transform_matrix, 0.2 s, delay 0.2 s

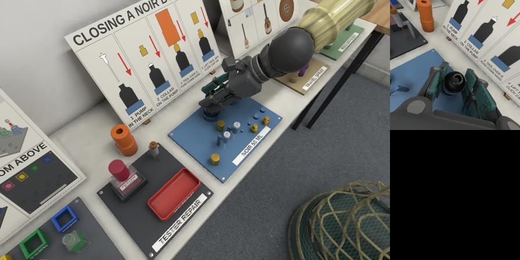R 592 518 73, 39 56 -73, 82 -57 0, 40. Base. Camera 241 729 524, 51 -23 -83, -44 -90 -2
matrix: 0.418 0.818 0.394 0.592 0.598 -0.575 0.559 0.518 0.684 0.002 -0.730 0.073; gripper: 0.040
base: 0.000 0.000 0.000

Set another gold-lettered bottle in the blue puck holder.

matrix: 0.418 0.818 0.394 0.591 0.598 -0.575 0.559 0.518 0.684 0.002 -0.730 0.054; gripper: 0.030
